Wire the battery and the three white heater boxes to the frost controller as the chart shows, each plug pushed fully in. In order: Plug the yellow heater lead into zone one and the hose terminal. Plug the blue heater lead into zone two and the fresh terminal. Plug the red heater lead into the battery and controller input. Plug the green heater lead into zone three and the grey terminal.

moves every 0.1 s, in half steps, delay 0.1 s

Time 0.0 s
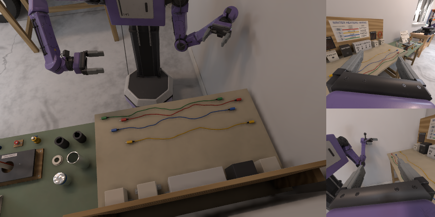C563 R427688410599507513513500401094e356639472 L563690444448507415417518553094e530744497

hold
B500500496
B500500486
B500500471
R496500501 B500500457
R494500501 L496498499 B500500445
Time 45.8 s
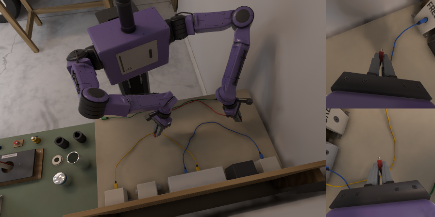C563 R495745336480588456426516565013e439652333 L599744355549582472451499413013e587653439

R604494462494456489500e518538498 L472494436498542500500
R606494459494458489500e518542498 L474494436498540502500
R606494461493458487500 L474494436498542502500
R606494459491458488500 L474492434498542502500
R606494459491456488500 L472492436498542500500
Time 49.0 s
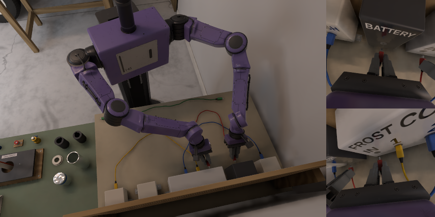C563 R554749302542578454409538482013e452680338 L588749309509582444402497481013e580665413

R504500491 L501500485
R504500489 L501500487
R501500487 L501498487
R501500487 L501498487
R501500487 L503500487
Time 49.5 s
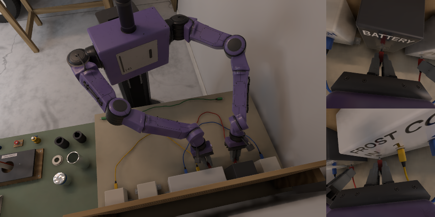C563 R555750299542578454409538482013e453681339 L588749305509582444402497481013e578667411

R503500487 L503502487
R505502483 L505502485
R504504479 L506504480
R503506477 L505504476
R505506474 L505504474
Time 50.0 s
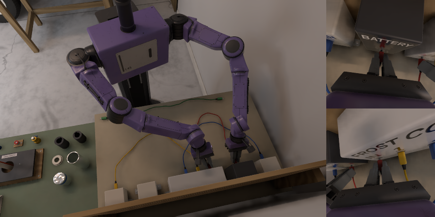C563 R555749298542578454409538482013e454682340 L588749304509583445402497481013e577669409

R506506470 L506506472
R505508466 L507506468
R506508468 L506506470
R503508493 L502506491498500500500
hold
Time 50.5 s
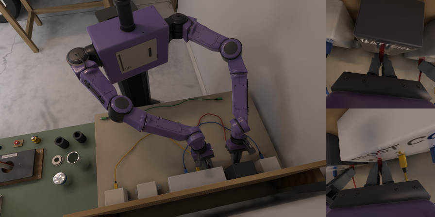C563 R556749297542579455409538482013e455682341 L589749303509583445402497480013e576670407

R503508493500500500500
hold
hold
R502508491 L502506489
R501508494500500500500 L502506491
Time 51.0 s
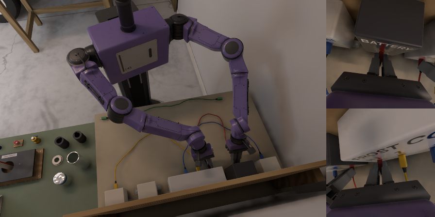C563 R556749297542578455409538482013e455681340 L589749303509583445402497480013e577669408

R501508496 L501506496
R500508500 L502506498
R500506502500500500500 L500504502
R499506504
L500504502500500500500
